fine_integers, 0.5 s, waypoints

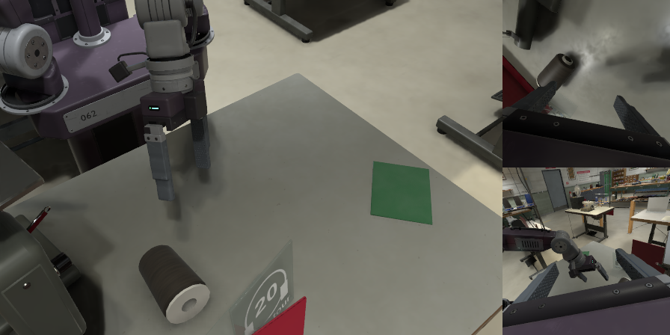R 372 -227 411, 60 74 -31, 79 -61 7, 110. L 511 -78 130, 35 -18 -92, -47 82 -34, 110. Camera 983 -297 686, -55 41 -73, 60 80 -1
37220,-22683,41083,-19690,-10285,-14894,11000,51115,-7823,12978,-7808,27110,-3951,11000

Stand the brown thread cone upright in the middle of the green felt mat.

37230,-22714,41074,-19682,-10298,-14899,11000,54659,-16981,10369,-428,25433,-1577,11000
